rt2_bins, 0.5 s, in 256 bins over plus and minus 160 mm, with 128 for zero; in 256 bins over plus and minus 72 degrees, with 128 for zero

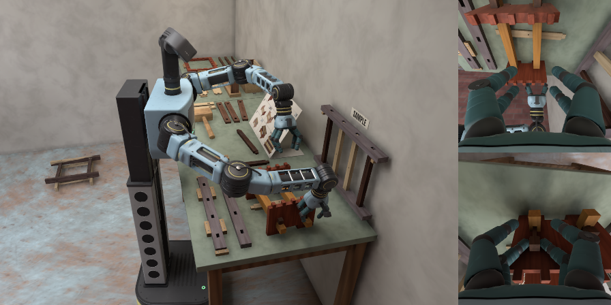R 574 -295 100, -7 26 -96, -96 -28 -1, 48, tips 18 -31 131, 19 32 131, -19 16 130, -19 -16 130. L 504 -93 272, 10 -33 -94, 96 28 0, 52, tips 19 34 131, 19 -34 131, -19 -35 131, -19 34 131. Base. Camera 253 -1308 1010, 1 85 -53, 100 -2 0

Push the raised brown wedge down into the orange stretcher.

0 129 126 140 124 128 129 177 128 131 128 128 125 128 128 133 128 128 123 128 128 128 128 128 128 128 137 128 128 128 128 128 128 128 128 128 128 128 128 128 128 128
